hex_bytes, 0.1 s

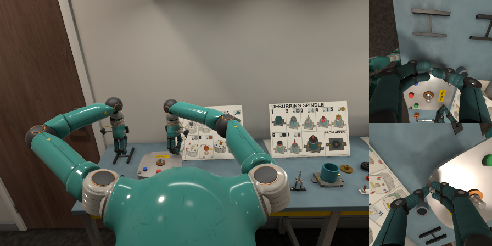R -80 678 1009, 3 100 -6, -50 -3 -87, 2, tips 0 -10 146, 12 8 147, -12 9 147. L -320 623 941, 0 100 0, 2 0 100, 2, tips 0 11 129, 12 -8 131, -12 -8 131. Base. Camera 828, -3 46 89, 100 6 0

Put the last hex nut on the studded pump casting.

800800800800800800FFF8007EB801800800800800800800800800800800800800FFF800800800800800800800800800800800800
